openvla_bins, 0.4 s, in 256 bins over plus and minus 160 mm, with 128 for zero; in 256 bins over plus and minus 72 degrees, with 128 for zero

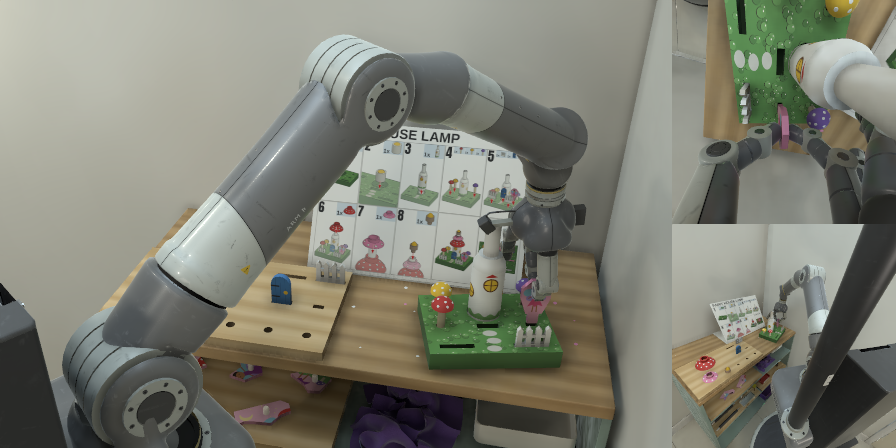R 337 101 1233, 9 81 58, -3 -58 81, 2, tips 0 -14 175, 30 95 177, 0 11 178, -30 99 175. Camera 828, 0 -86 -50

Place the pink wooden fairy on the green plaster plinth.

128 135 132 128 128 128 0 128 128 128 128 128 128 128 128 128 128 128 128
